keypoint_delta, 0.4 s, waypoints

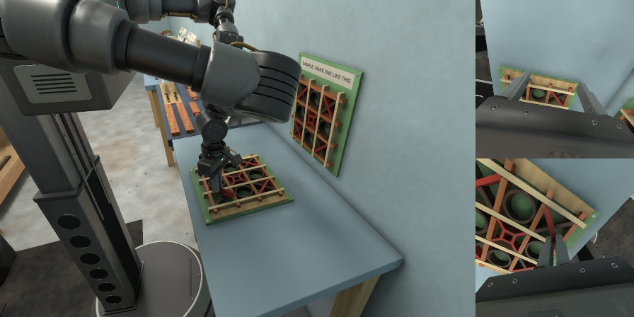R -79 495 591, 0 100 0, -44 0 -90, 7. L -54 421 874, 0 100 0, 95 0 33, 90. Base. Camera 563, -2 55 83, 100 3 0

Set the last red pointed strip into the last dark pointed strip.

R499504501497501494503501506 L500500500 B500500500
